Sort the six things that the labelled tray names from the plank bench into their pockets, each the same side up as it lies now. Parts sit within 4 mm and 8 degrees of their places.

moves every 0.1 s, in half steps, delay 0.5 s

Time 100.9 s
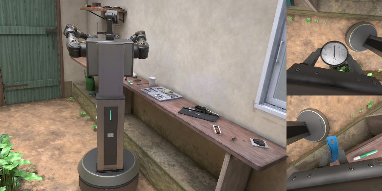C519 R454648795500600499485501599023e502554822 L394641822500600500534500406082e344547796

B500500414
B500500414
B500500414
B500500416
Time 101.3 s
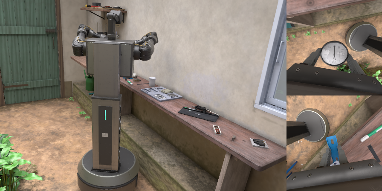C519 R478648789500600499512501599023e536554799 L428641831500600500508500400082e377547821

B500500417
B500500419
B500500423
B500500426
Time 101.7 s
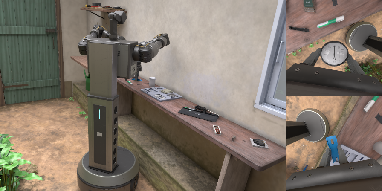C519 R499648777500600500537501593023e557554772 L461641830500600500482500402082e409547834

B500500431
B500500434
B500500440
B500500445
